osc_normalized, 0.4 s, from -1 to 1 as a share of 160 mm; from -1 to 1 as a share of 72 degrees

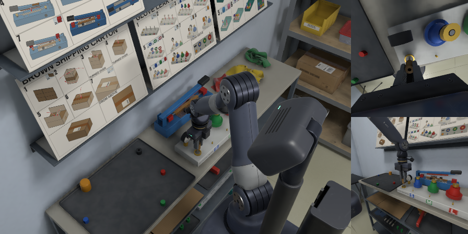R 408 -167 938, -1 0 -100, -2 -100 0, 19. Base. Camera -157 665 2114, 45 -54 -71, -77 -64 0

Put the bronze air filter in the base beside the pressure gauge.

[0.005, 0.000, -0.093, 0.000, 0.000, 0.000, 0.82, 0.000, 0.000, 0.000]
